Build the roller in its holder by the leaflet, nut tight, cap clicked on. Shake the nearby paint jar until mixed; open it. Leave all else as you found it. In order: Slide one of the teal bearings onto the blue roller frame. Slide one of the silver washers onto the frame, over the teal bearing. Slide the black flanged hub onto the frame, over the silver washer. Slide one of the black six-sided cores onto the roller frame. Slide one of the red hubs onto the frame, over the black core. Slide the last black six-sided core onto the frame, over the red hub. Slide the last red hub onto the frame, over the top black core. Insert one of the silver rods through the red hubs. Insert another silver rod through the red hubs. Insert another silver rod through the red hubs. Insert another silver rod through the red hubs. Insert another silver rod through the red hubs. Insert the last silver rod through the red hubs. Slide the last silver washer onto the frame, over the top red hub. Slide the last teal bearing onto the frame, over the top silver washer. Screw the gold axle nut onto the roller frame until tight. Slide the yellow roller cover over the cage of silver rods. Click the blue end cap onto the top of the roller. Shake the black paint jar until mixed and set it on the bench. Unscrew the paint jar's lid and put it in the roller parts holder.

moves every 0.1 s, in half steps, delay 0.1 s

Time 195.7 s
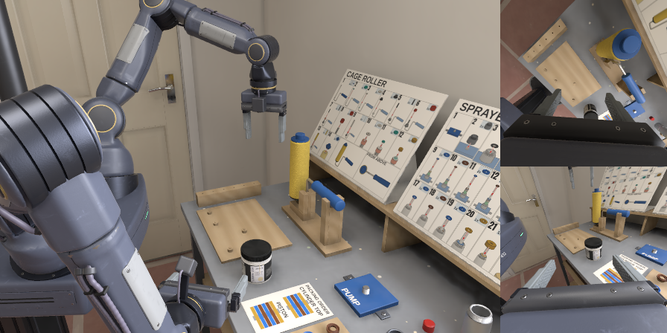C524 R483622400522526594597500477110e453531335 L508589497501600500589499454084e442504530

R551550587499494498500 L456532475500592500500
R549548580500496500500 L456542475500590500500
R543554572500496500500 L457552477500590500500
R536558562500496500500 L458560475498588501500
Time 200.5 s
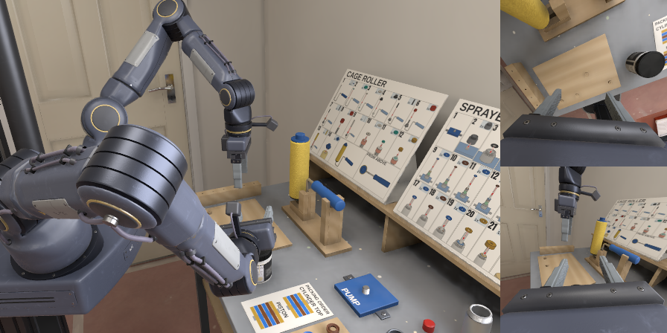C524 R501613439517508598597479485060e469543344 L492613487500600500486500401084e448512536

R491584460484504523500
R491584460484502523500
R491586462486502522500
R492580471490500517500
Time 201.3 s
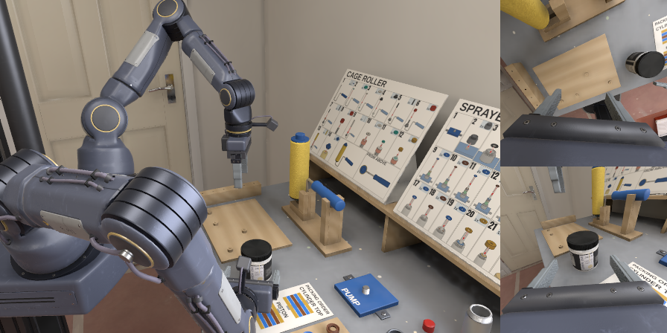C524 R499642427516526595599500484100e473555344 L492613487500600500486500401084e448512536

R498498501
hold
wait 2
R505506531
R509514562
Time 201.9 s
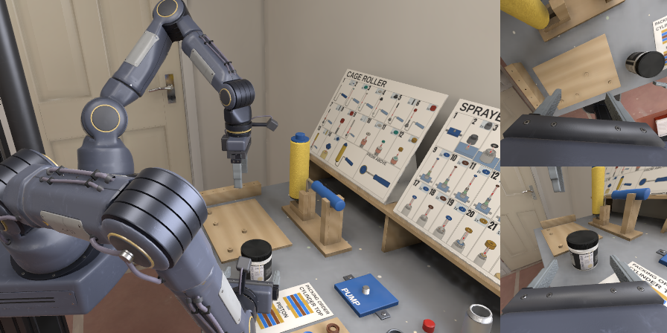C524 R499642427516526595599500484100e473555344 L492613487500600500486500401084e448512536

R509518572
R508516563
R505510545
R504506527
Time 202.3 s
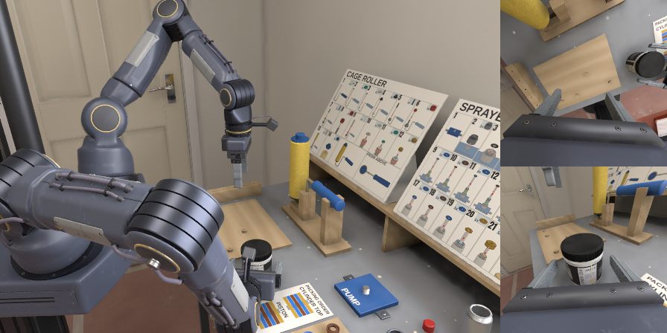C524 R501646440516526595599500484100e478562350 L493613487500600500486500401084e448512536

R502502513
hold
hold
R497498500500500500460
hold
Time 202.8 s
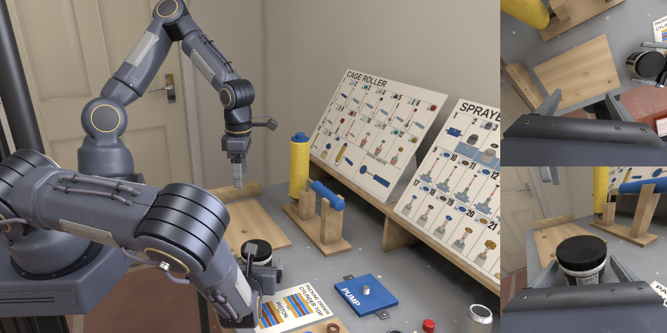C524 R502647444516526595599500484100e479564352 L492613487500600500486500401084e448512536

hold
hold
hold
hold
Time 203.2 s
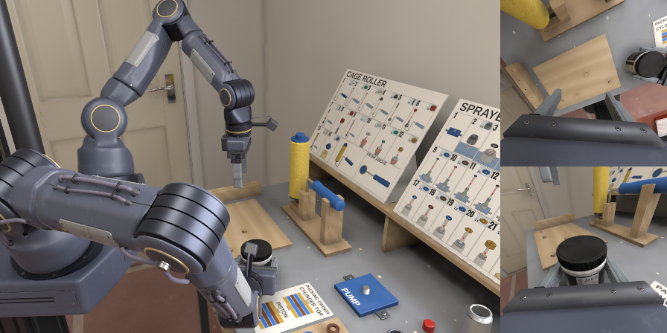C524 R502647444516526595599500484071e479564352 L492613487500600500486500401084e448512536

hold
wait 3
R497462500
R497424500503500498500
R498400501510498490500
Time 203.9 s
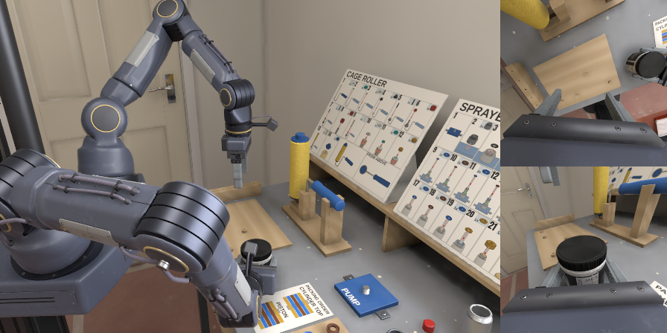C524 R502644444516526595599500484071e478561351 L493613487500600500486500401084e448512536

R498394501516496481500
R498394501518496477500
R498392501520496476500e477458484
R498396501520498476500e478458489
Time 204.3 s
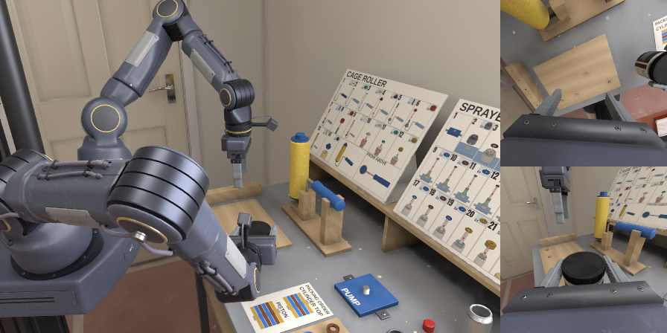C524 R502622444516515598598490485074e473549347 L492613487500600500486500401084e448512536

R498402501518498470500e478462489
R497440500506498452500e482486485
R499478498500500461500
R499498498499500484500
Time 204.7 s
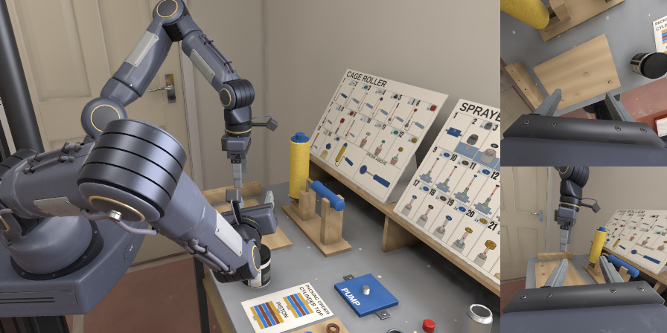C524 R502603444516501599593467485060e468541344 L492613487500600500486500401084e448512536

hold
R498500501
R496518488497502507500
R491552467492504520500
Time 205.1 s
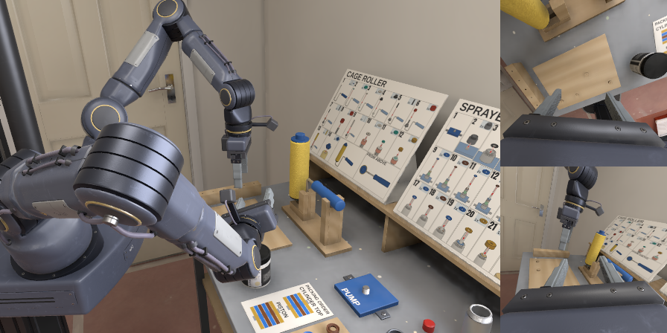C524 R502603444516500599591460485060e468542344 L492613487500600500486500401084e448512536

R490576454489506530500
R490584448487506531500
R489586446486504532540
R490584448486502532500
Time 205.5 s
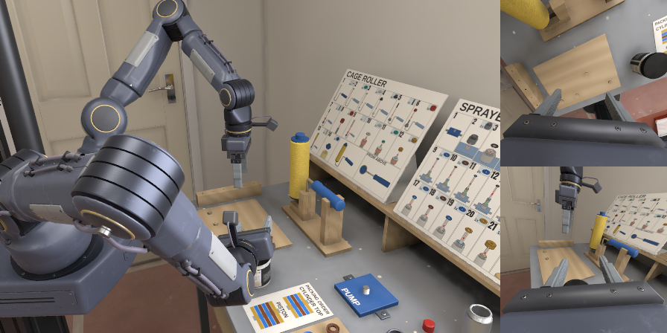C524 R501618435519511598596477484060e468545342 L492613487500600500486500401084e448512536

R488586452486502529500
R489586459488502525500
R492572471491500519500
R496542488496500508500
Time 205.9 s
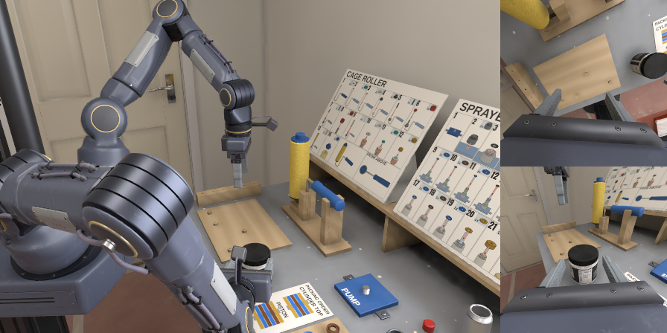C524 R499637425517524596599497484079e470551342 L492613487500600500486500401084e448512536

R499516498
R498504501
hold
hold
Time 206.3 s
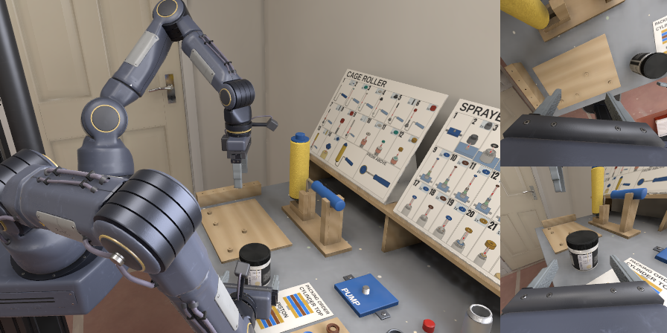C524 R498643423516526595599500484100e472555342 L492613487500600500486500401084e448512536

R503506529
R510514559
R511516568
R507514559
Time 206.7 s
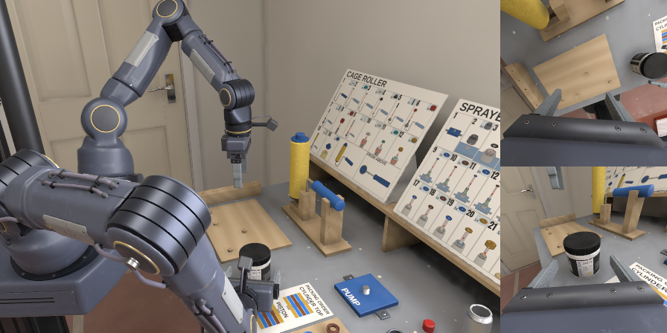C524 R500645431516526595599500484100e474558345 L492613487500600500486500401084e448512536

R503510542
R503506525
R501502512
hold
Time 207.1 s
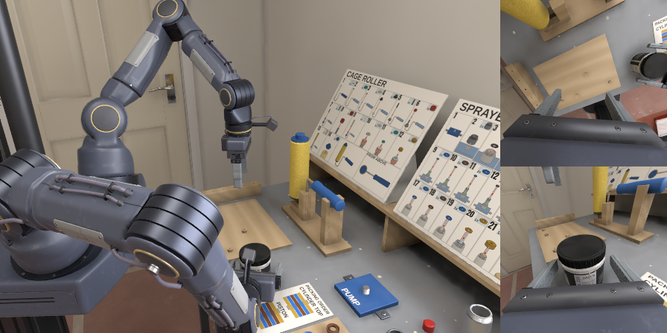C524 R501647439516526595599500484100e477563349 L492613487500600500486500401084e448512536

hold
R500498500500500500460
R498498501500500500460
R497498500500500500460
R497498500500500500464
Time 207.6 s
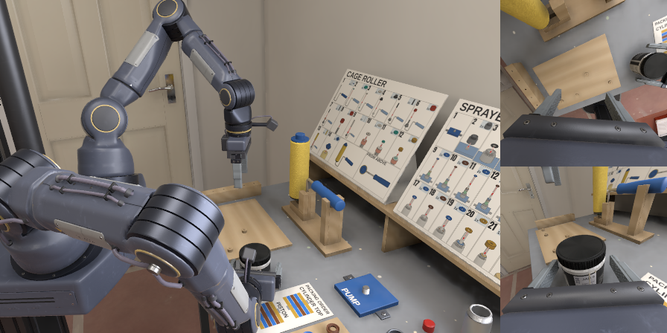C524 R501647440516526595599500484091e477563349 L492613487500600500486500401084e448512536

hold
hold
hold
R498484501
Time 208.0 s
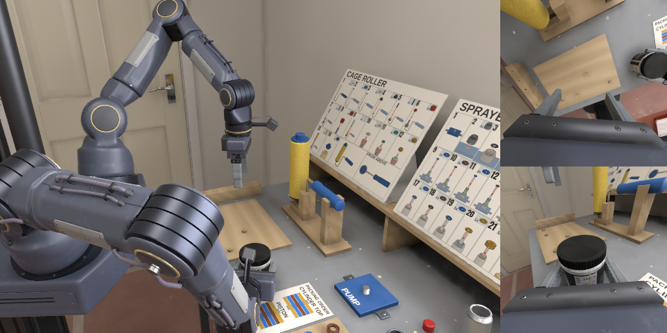C524 R501647439516526595599500484071e477563349 L492613487500600500486500401084e448512536

R498470501
R498462501
R497464500
R499476498
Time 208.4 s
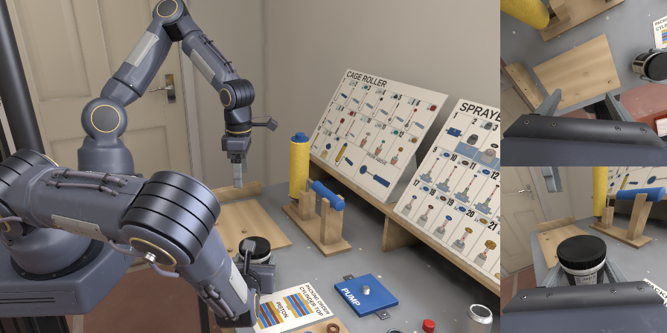C524 R501641439516526595599500484071e476558349 L492613487500600500486500401084e448512536

hold
hold
R498498501
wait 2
R497468500
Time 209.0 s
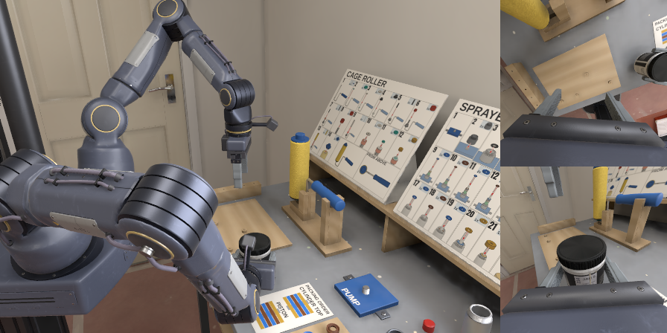C524 R501639439516526595599500484071e476556348 L492613487500600500486500401084e448512536

R498436501500500497500
R498420504505498489500
R499420508510496483500
R500412510517496479500
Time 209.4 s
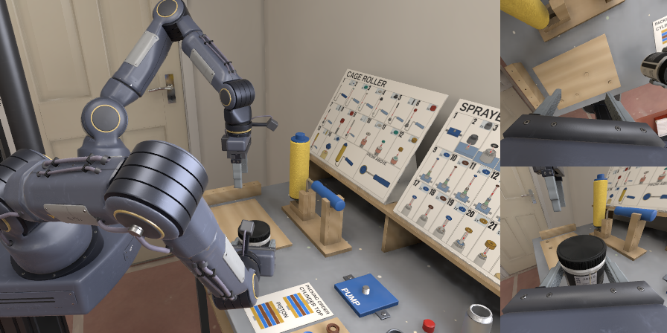C524 R501629440516525596599497484071e473547348 L492613487500600500486500401084e448512536

R502408513522496475500
R500408514524496476500e487484492
R500416514523498470500
R499446508507498437500
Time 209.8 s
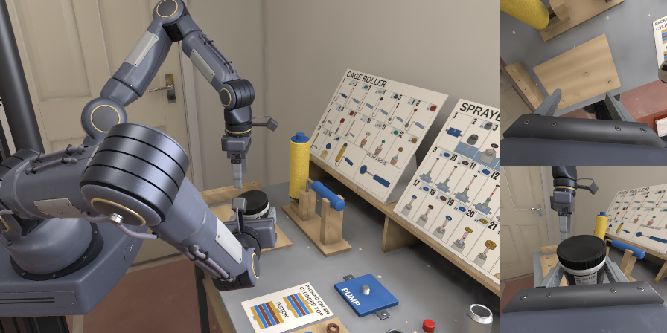C524 R502610442516508598597482485071e469542345 L492613487500600500486500401084e448512536

R498480501490498402500
R497496500484498389500
R500498500482500383500
R498498501482500383500
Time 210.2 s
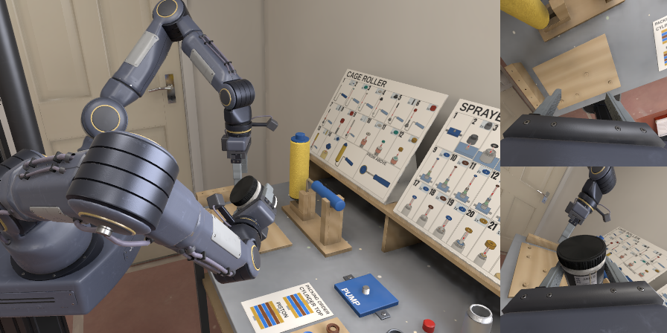C524 R502603443516500599568427489071e467544341 L492613487500600500486500401084e448512536

R497498500482500383500
R497498500480500384500
R497498500481500382500
R497498500481500382500
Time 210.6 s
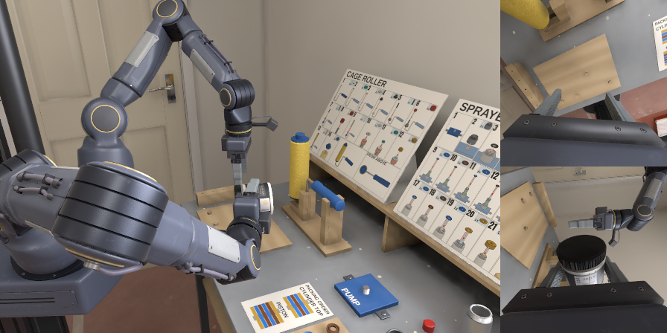C524 R502603443516500599487401502071e464550335 L492613487500600500486500401084e448512536

R497498500481500382500
R498498501481500382500
R498498501484500401500
R497496500498500480500
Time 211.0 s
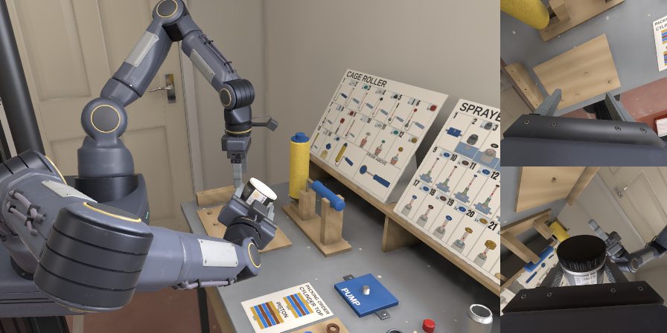C524 R502603444516500599415449514071e460559330 L492613487500600500486500401084e448512536

R497496500511500568500e514466520
R497498502518500609500
R498498501519500618500
R498496501521500617500
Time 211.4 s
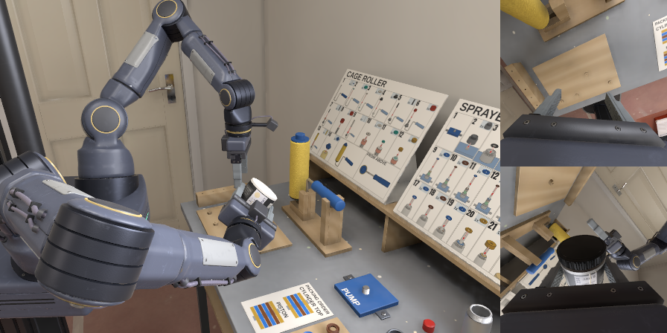C524 R502603443516500599432427511071e462555331 L492613487500600500486500401084e448512536

R498498501519500614500
R498498501519500614500
R497498500519500618500
R497498500520500616500
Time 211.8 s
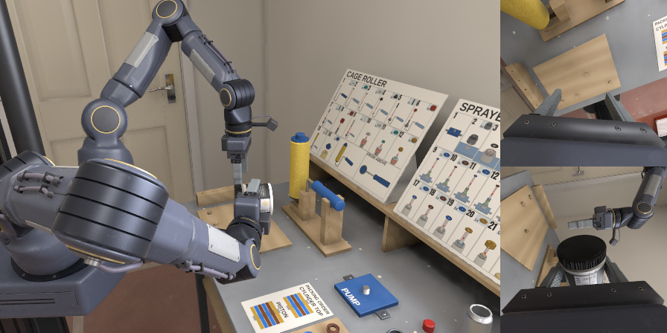C524 R502603444516500599513401498071e465548337 L492613487500600500486500401084e448512536

R498498501520500616500
R498498501520500616500
R498496501517500608500
R497496500511500568500
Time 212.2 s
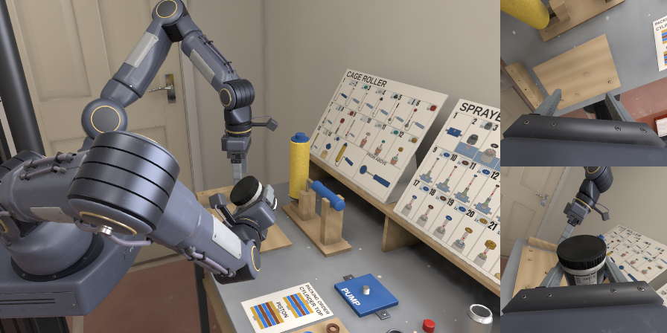C524 R502603444516500599585449486071e467543342 L492613487500600500486500401084e448512536

R497498500
hold
R498498501500500500500
hold
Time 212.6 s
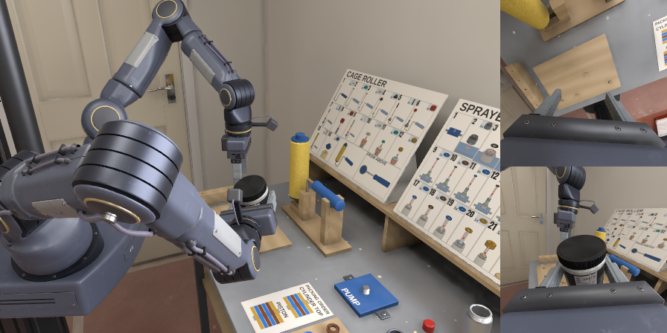C524 R502603443516500599596477484071e468541344 L492613487500600500486500401084e448512536

hold
R497498500493500451500
R497498500484500401500
R497498500482500383500
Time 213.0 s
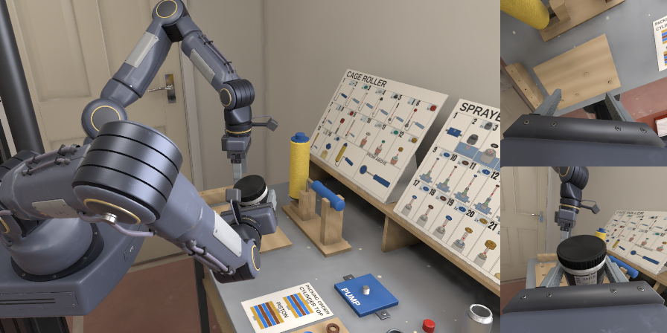C524 R502603444516500599592463485071e468542343 L492613487500600500486500401084e448512536

R497496500481500382500
R497496500480500384500
R498498501482500383500
R500498500482500383500
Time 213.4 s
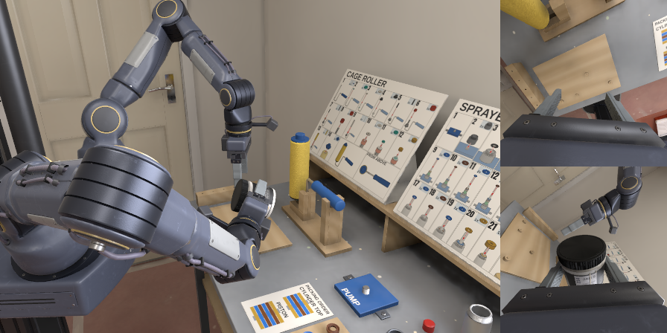C524 R502603444516500599530405495071e465546338 L492613487500600500486500401084e448512536

R499498498481500382500
R497498500481500382500e488530476
R497498500481500382500
R498498501481500382500
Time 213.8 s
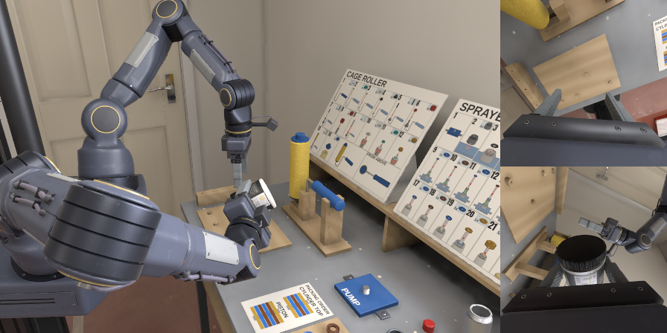C524 R502603443516500599446416509071e463553333 L492613487500600500486500401084e448512536

R498498501483500399500
R497496500497500482500
R497498500511500568500
R497498502518500609500
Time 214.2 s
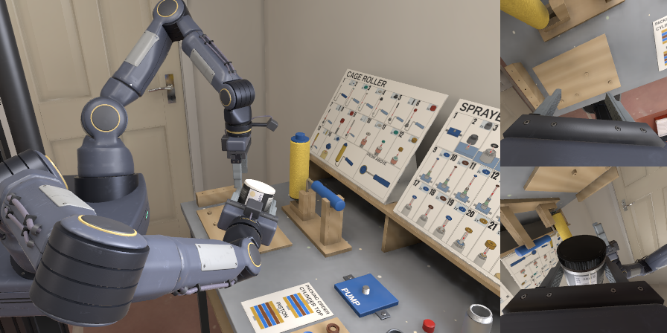C524 R502603443516500599409461515071e460559329 L492613487500600500486500401084e448512536

R497496502520500616500
R498496501519500618500
R497498500519500618500
R498498501520500616500
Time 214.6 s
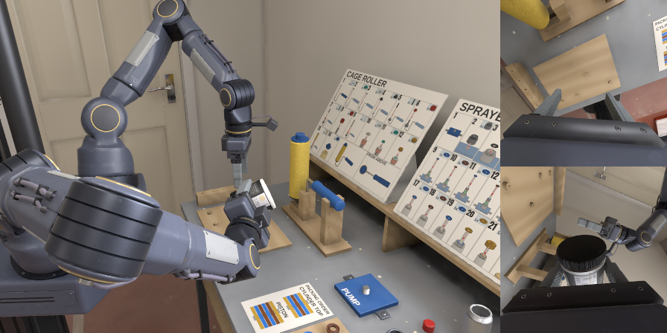C524 R502603444516500599470405505071e464551335 L492613487500600500486500401084e448512536

R498498501520500616500
R498498501520500616500
R497496500519500618500
R497496500519500618500
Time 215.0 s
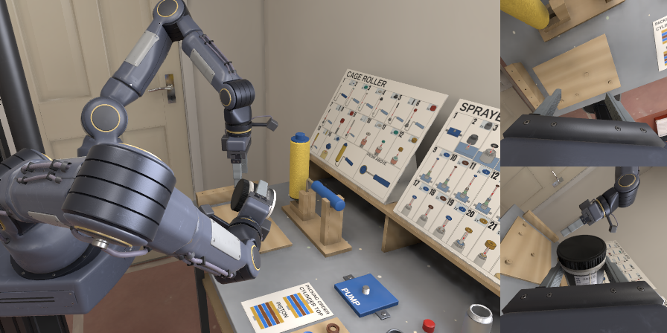C524 R502603444516500599554416491071e467545340 L492613487500600500486500401084e448512536

R498498501518500602500
R498498501503500518500
R498498501489500432500
R497498500482500391500
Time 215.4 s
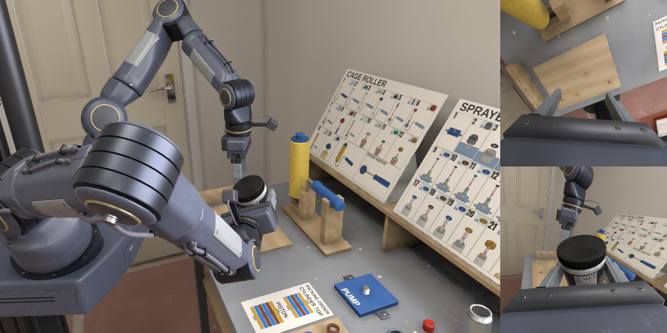C524 R502603444516500599591461485071e468542343 L492613487500600500486500401084e448512536

R499498498483500385500
R497496500483500385500e492520481
R497498500480500384500
R497498500480500384500
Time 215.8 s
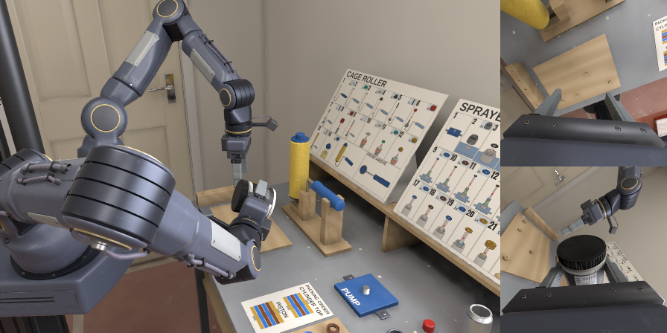C524 R502603443516500599529404495071e466546339 L492613487500600500486500401084e448512536

R497498500482500383500
R498498501483500385500
R498498501481500382500
R497498500480500384500
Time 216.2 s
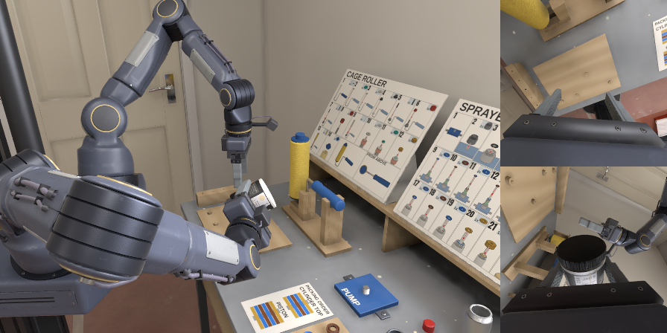C524 R502603444516500599445417509071e463553333 L492613487500600500486500401084e448512536

R497496500483500399500
R497496500497500482500
R498498501512500570500
R498498501518500609500
